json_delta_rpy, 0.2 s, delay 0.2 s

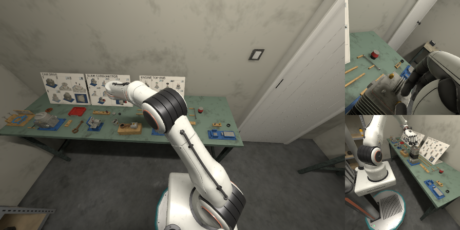R 554 304 1042, 5 -23 -97, 22 -95 24, 5, tips 24 47 155, 25 86 157, 9 61 103, -14 57 92, -30 56 85. Base. Head 3 49. Camera 19 163 1634, 65 3 -76, 5 -100 0

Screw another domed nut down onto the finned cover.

{"arm": {"position": {"x": 1.1, "y": -0.8, "z": -0.1}, "rotation": {"roll": 0.2, "pitch": 0.2, "yaw": 16.8}, "grip": 0.03}}
